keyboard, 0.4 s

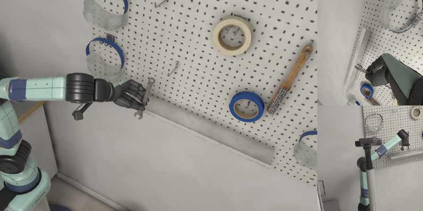R 32 668 653, 89 45 -10, -1 25 97, 0, tips 17 39 123, 21 52 126, 4 51 124, -13 48 121, -27 50 108. Camera 2064, 9 71 70, 99 -13 0

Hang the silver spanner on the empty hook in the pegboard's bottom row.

> d38 r29 s22 k22 l11 thumb -1 -1 0 index 0 -1 -1 middle 0 1 1 ring 0 -1 -1
